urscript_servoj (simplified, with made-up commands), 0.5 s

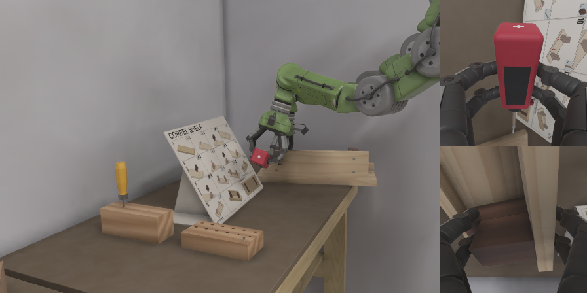R joints 11 28 15 50 152 99 47, 641 -302 91, 17 0 -98, -3 100 0, 88, tips 18 -52 147, 18 53 147, -18 53 146, -18 -52 146. L joints -26 6 39 59 125 115 -6, 574 37 158, 28 18 -94, 94 12 31, 34, tips 19 28 142, 18 -22 141, -18 -22 139, -18 28 144. Torso joints 829. Base. Camera 102 1188 420, 47 -87 -17, -88 -47 -4
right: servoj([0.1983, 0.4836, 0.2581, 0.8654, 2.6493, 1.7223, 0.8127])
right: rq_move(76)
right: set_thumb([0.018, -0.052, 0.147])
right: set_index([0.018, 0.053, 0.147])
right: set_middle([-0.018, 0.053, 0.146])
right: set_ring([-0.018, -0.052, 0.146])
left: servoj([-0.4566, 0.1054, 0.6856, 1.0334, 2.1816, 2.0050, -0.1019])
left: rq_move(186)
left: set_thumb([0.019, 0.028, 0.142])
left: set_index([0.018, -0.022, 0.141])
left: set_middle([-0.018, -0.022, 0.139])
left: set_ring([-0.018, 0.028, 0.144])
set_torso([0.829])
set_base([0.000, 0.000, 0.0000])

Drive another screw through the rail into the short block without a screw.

right: servoj([0.1982, 0.4823, 0.2588, 0.8667, 2.6491, 1.7229, 0.8128])
right: set_thumb([0.018, -0.052, 0.146])
right: set_index([0.018, 0.052, 0.147])
right: set_middle([-0.018, 0.051, 0.147])
right: set_ring([-0.018, -0.049, 0.146])
left: servoj([-0.4851, 0.1784, 0.4770, 1.0690, 2.5850, 1.5976, 0.1962])
left: rq_move(217)
left: set_thumb([0.019, -0.025, 0.109])
left: set_index([0.016, 0.037, 0.089])
left: set_middle([-0.020, 0.035, 0.089])
left: set_ring([-0.020, -0.038, 0.085])
set_base([0.000, 0.000, -0.0002])
